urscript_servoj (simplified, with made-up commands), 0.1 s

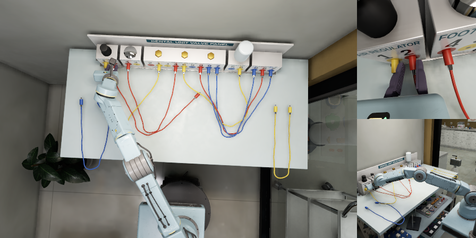R joints -28 65 4 43 141 -39 71, 822 348 59, 77 1 -64, 1 -100 -1, 25. Torso joints 538. Base. Camera 494 35 1264, 9 1 -100, 5 -100 0
servoj([-0.4898, 1.1423, 0.0724, 0.7584, 2.4605, -0.6738, 1.2305])
rq_move(168)
set_torso([0.538])
set_base([0.000, 0.000, 0.0000])

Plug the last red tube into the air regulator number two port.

servoj([-0.4892, 1.1263, 0.0750, 0.7738, 2.4606, -0.6747, 1.2303])
